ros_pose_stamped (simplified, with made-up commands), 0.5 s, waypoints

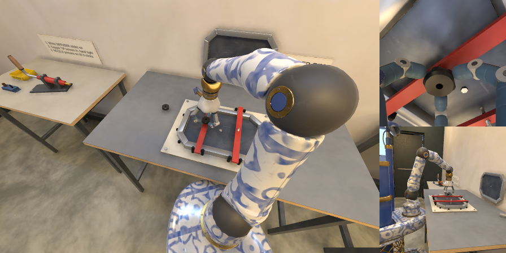R 431 -48 59, 0 0 -100, -16 -99 0, 38, tips 0 -31 134, 22 9 133, -23 10 134. Base. Camera 15 133 561, 62 -15 -77, -24 -97 0
pose: {position: {x: 0.4315, y: -0.0478, z: 0.0593}, orientation: {x: 0.997, y: -0.080, z: 0.002, w: 0.001}}
gripper: {position: 0.0381}
thumb: {thumb_x: 0.0000, thumb_y: -0.0315, thumb_z: 0.1343}
index: {index_x: 0.0223, index_y: 0.0092, index_z: 0.1334}
middle: {middle_x: -0.0233, middle_y: 0.0105, middle_z: 0.1336}
base: {forward: 0.0000, left: 0.0000, turn_left: 0.000}

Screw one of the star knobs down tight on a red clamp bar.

pose: {position: {x: 0.4330, y: -0.0468, z: 0.0698}, orientation: {x: 0.876, y: 0.482, z: 0.000, w: 0.001}}
gripper: {position: 0.0737}
thumb: {thumb_x: 0.0000, thumb_y: -0.0474, thumb_z: 0.1458}
index: {index_x: 0.0370, index_y: 0.0211, index_z: 0.1449}
middle: {middle_x: -0.0371, middle_y: 0.0212, middle_z: 0.1449}
base: {forward: -0.0001, left: 0.0002, turn_left: 0.000}
